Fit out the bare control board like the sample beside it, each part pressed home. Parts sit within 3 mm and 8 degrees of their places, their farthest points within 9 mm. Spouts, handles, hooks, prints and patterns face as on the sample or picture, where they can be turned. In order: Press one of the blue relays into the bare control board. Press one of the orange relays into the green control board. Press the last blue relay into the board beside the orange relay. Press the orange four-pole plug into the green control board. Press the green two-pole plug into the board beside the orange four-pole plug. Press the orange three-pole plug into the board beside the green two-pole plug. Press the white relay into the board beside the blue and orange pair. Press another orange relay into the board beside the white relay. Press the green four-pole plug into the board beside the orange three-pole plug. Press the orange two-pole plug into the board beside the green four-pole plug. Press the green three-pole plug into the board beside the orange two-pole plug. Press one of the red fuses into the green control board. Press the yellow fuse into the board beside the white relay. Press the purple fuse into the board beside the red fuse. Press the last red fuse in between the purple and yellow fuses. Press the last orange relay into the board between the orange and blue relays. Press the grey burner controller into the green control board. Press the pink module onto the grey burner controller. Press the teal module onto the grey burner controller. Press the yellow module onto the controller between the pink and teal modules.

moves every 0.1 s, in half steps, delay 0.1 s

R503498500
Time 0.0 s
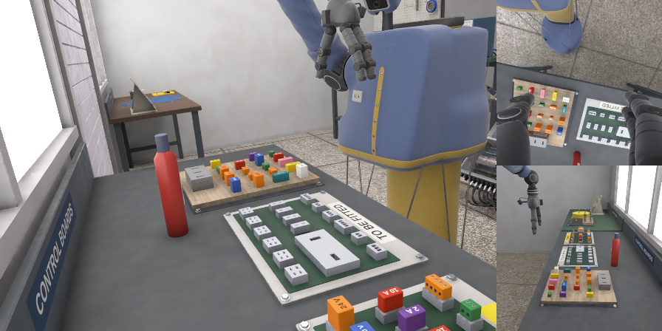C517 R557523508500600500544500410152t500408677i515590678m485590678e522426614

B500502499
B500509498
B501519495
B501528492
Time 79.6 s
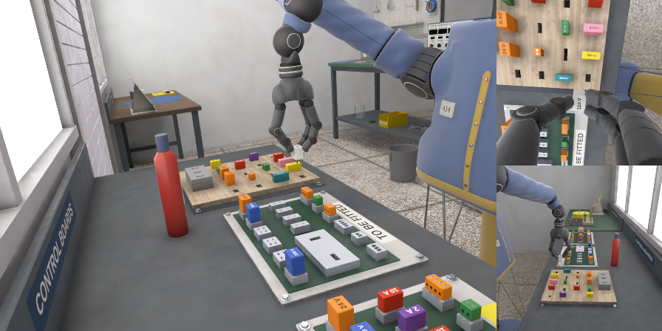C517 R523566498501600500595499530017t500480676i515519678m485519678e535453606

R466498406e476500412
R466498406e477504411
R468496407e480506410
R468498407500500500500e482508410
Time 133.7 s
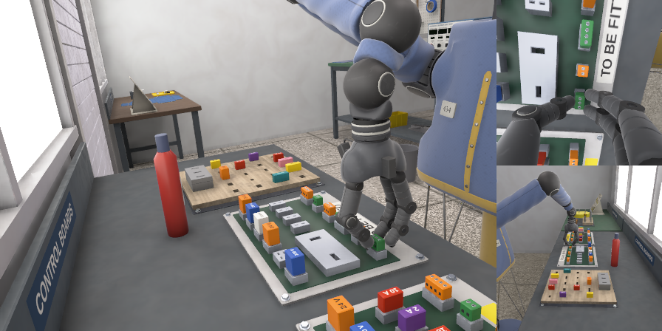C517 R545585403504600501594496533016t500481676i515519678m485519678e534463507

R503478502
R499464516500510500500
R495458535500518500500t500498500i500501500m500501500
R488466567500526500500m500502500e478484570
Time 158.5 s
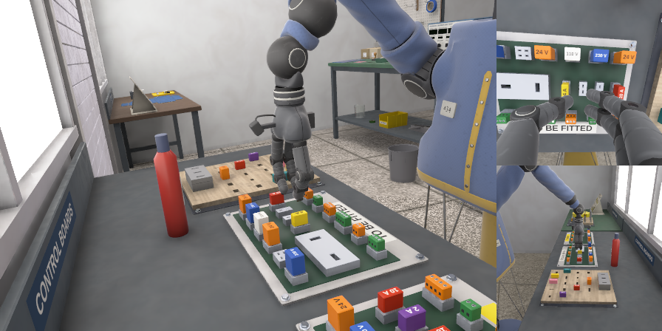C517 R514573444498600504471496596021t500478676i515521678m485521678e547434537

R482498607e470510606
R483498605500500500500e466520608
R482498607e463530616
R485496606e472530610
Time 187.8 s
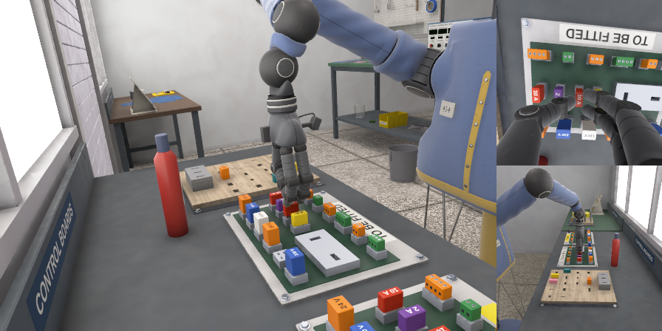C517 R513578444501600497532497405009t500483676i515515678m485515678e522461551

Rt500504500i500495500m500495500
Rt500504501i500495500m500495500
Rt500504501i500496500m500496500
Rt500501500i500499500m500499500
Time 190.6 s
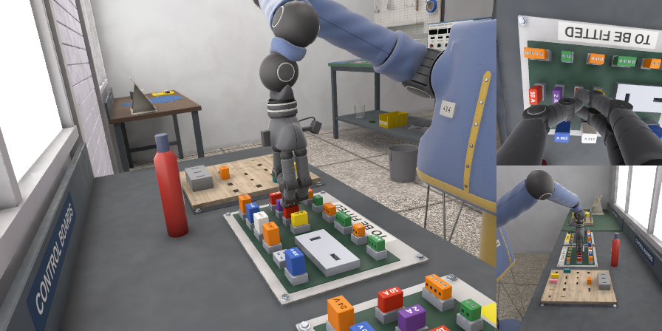C517 R512580444501600497532497405000t500496674i515503676m485503676e521463551

R493468517500514500500t500484502i500516501m500516501e508484520
R484462537502528501500t500479503i500521502m500521502e505484538
R469470566502542501500i500519503m500519503e498496562
R457484587502550501500e491510579
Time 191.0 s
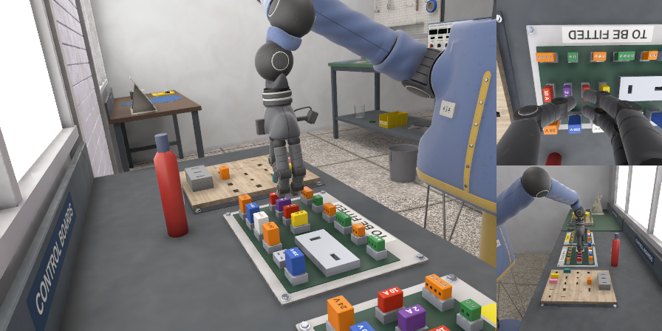C517 R510574449500600497519497402017t500480676i515518677m485518677e522460556

R450496597502552501500e491516586
R450498597503552500500e503498580
R452498593503550500500e516484572
R452494593503550500500e513492575
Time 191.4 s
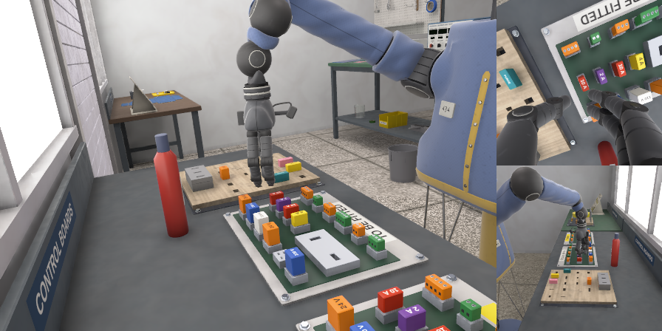C517 R499573469499600498481498402028t500474677i515525678m485525678e522461573

R453496596503552500500e504510578
R449498598502552501500e501518579
R449500598502552501500e503520576
R453498596503550500500e508516569
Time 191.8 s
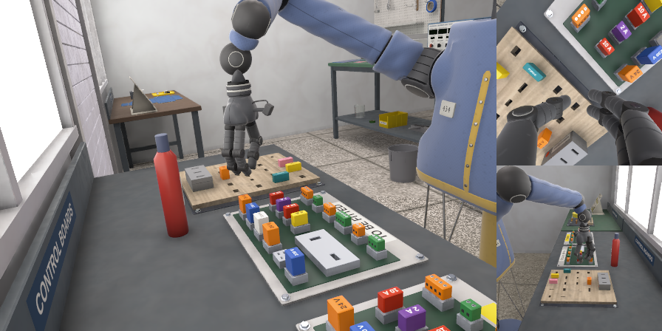C517 R488573490499600498446498416028t500474677i515525678m485525678e524461590

R452496593503552500500e520492558
R452496593503552500500e523490555
R455496588502550501500e516506555
R458500581502550501500e506522551
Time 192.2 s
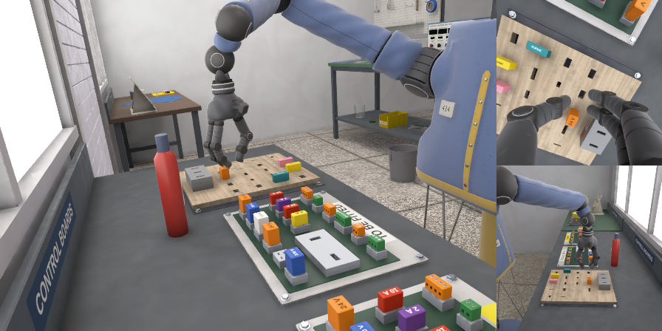C517 R477573513499600499416499445028t500474677i515525678m485525678e529462607

R468508563503546500500e500524539
R480514542501536498500e494522525
R491514520502520501500
R498508506502508501500
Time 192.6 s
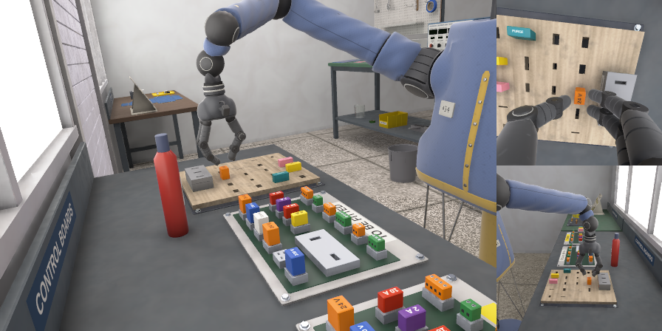C517 R472575523500600500405500468028t500474677i515525678m485525678e529465612

R503502500
hold
hold
R501508498
R501516498
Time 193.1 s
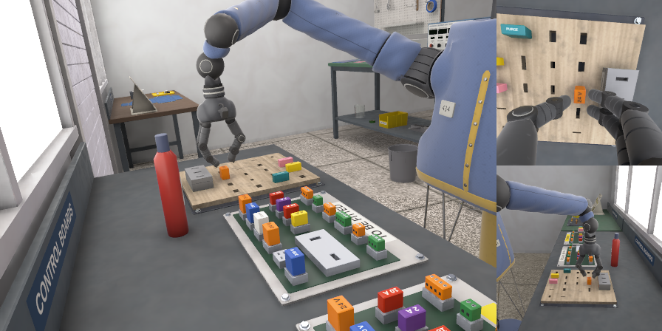C517 R471576523500600500405500469028t500474677i515525678m485525678e528466613

R501522498499500502500
R504522498
R506516499
R504510498
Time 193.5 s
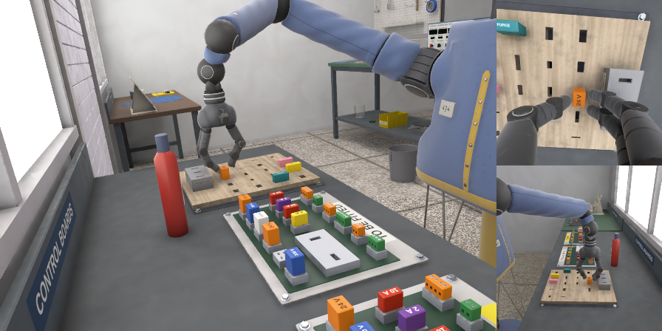C517 R471581523500600500405499469028t500474677i515525678m485525678e527468614

hold
R501500498
hold
R503498500
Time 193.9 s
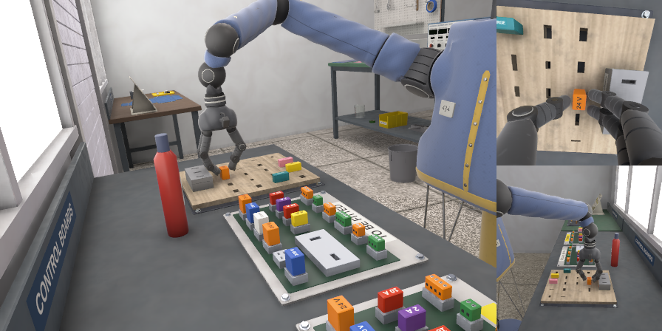C517 R471583523499600500405499469028t500474677i515525678m485525678e526469614

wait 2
Rt500504500i500495500m500495500
Rt500505500
Rt500505500i500494500m500494500
Rt500502500i500494500m500494500
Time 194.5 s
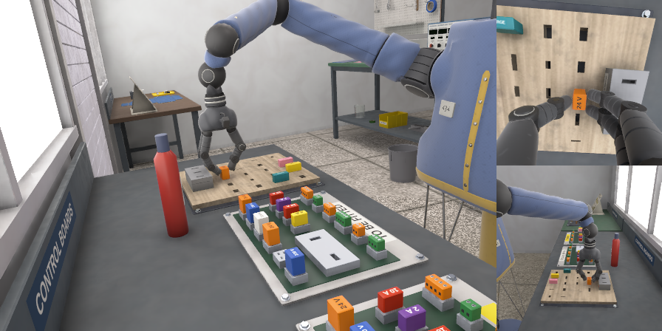C517 R471583523499600500405499469023t500477677i515522678m485522678e526469614

Rt500505498i500496498m500496498
Rt500516493i500489495m500489495
Rt500526488i500482492m500482492
Rt500527487i500480492m500480492
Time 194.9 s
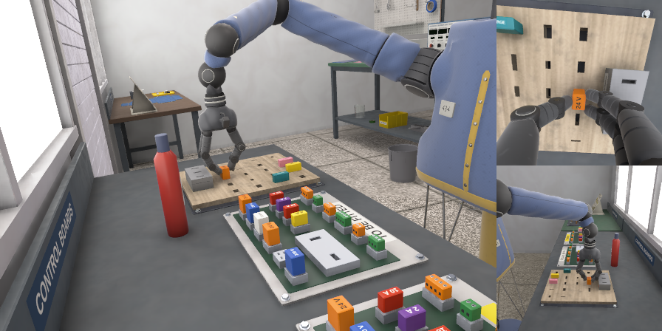C517 R471583523499600500405499469019t500478676i515519678m485519678e526469614

hold
R504490498i500479492m500479492
R504480498
R504470498e506486495
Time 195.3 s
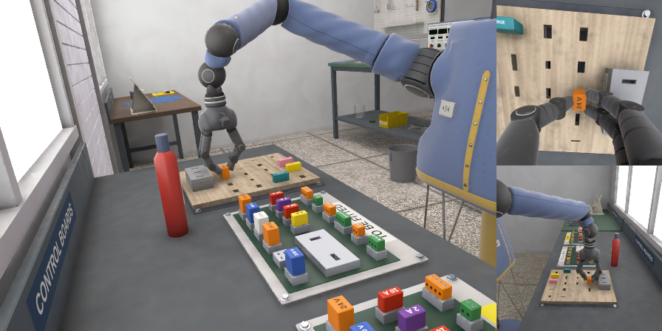C517 R471582523499600500405499469017t500480676i515519678m485519678e527469614

R503464500
R501458498
R502456497500496500500
R507450483500480500500
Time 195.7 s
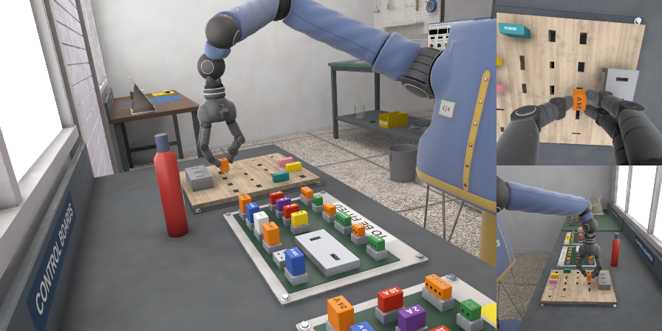C517 R471576523499600500405499469017t500480676i515519678m485519678e529466614

R512450465502460501500e508468467
R522462433502444501500e501466442
R528478407500436500500e493472427
R532492395500430500500e487480420
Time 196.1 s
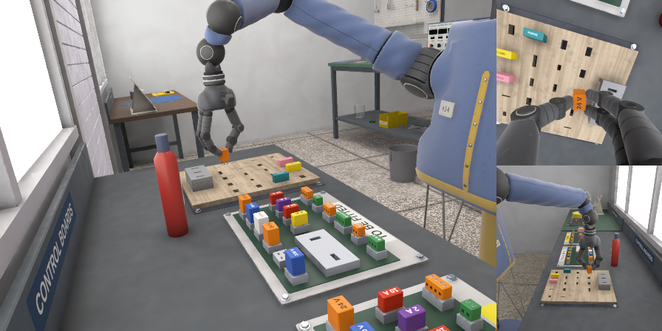C517 R473567516499600500415499447017t500480676i515519678m485519678e531459608

R532498395500430500500e487484420
R532498398500432500500e489486422
R533498396498432499500e491486418
R532498395497430500500e496488419
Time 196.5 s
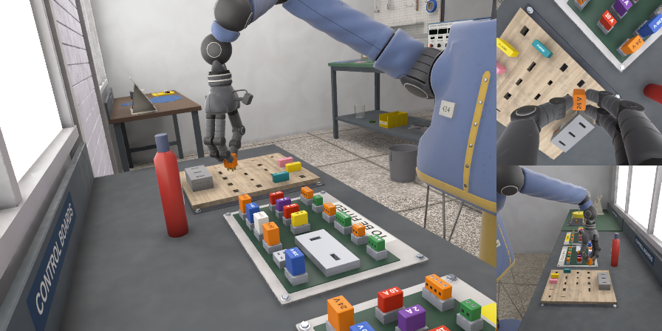C517 R479566494499600500452500412017t500480676i515519678m485519678e529454590

R532498398497430500500e498488416
R533496396498430499500e500488412
R532496395498432499500e504488410
R532498395497432500500e506492407
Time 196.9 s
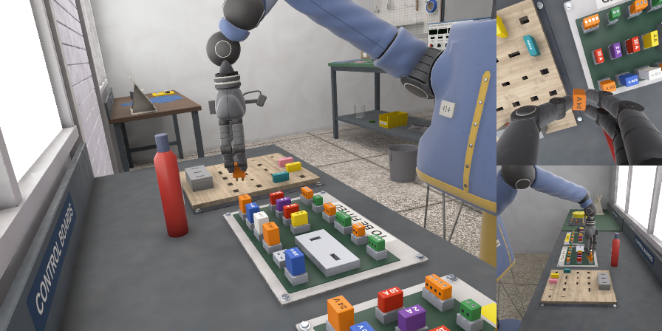C517 R485566473500600499501499400017t500480676i515519678m485519678e529450571

R532498395497430500500e511492408
R532498398497430500500e514492407
R532498398500430500500e519494403
R533498396500432500500e523496401
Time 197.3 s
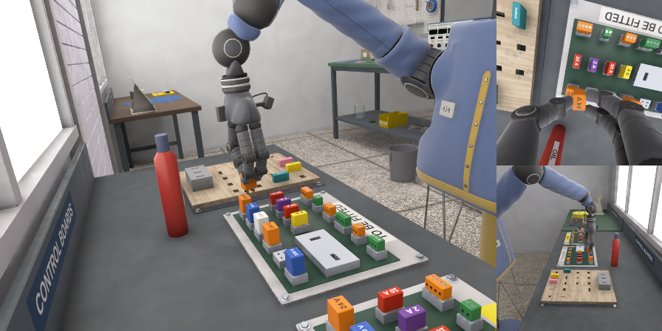C517 R491566451501600499549498413017t500480676i515519678m485519678e532447551

R533498394498432499500e528496400
R532498395497430500500e533496401
R532498398497430500500e535500400
R532498398498432499500e539504398
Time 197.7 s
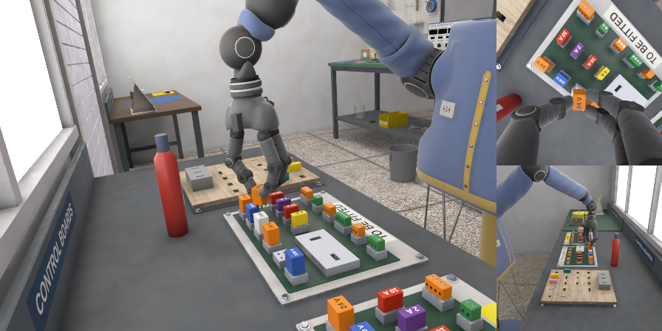C517 R497566429503600500585498448017t500480676i515519678m485519678e538445530

R532504398498430499500
R527522412497430500500
R521538432497432500500e506538431
R511546464500440500500e480548462
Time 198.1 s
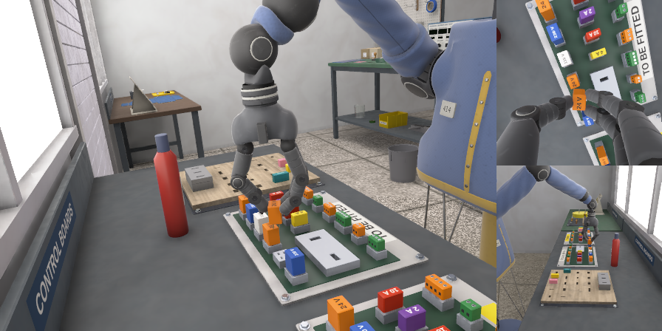C517 R503568409503600501600497496017t500480676i515519678m485519678e547446509

R504544491500450500500e475540483
R502528501497470500500
R503512502
hold
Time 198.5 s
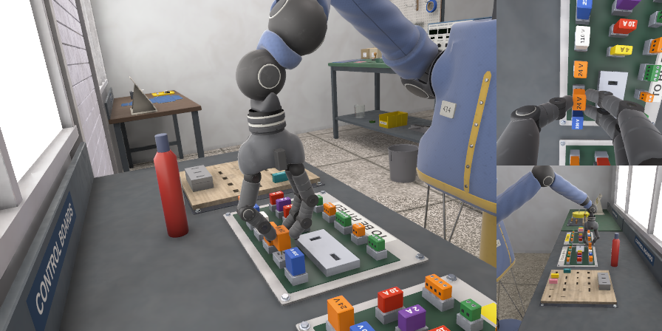C517 R504577404503600502595496531017t500480676i515519678m485519678e544453503

R504500501
R503500500
hold
hold
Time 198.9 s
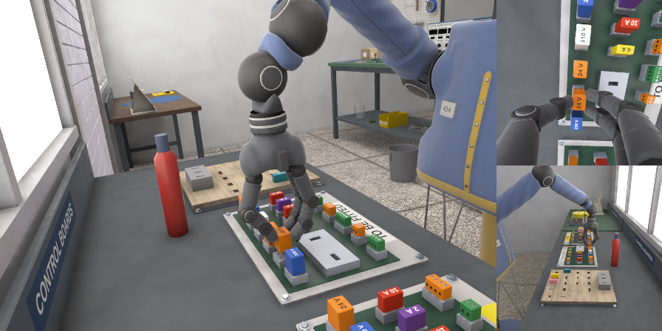C517 R504578404503600501595497531017t500480676i515519678m485519678e544453504

hold
R502498501502502501500
R502498501502504501500
R502500501
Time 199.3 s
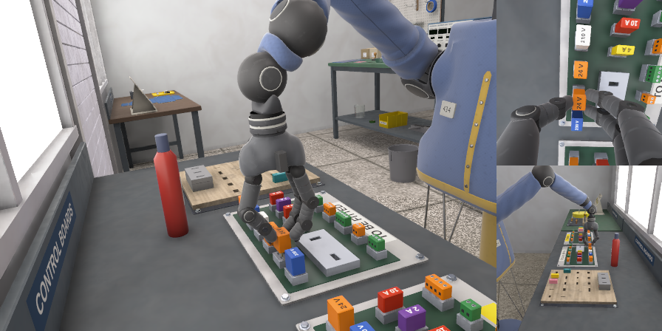C517 R504578404503600502595497530017t500480676i515519678m485519678e544453504

R502502501499502502500
R502504501
R503504500
R503506500t500525489i500479491m500479491
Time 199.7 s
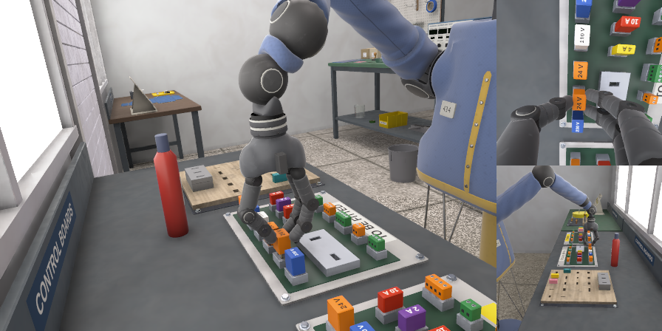C517 R504579405502600501596498529017t500480675i515519678m485519678e543454504

R503510500
hold
hold
hold
R502516501
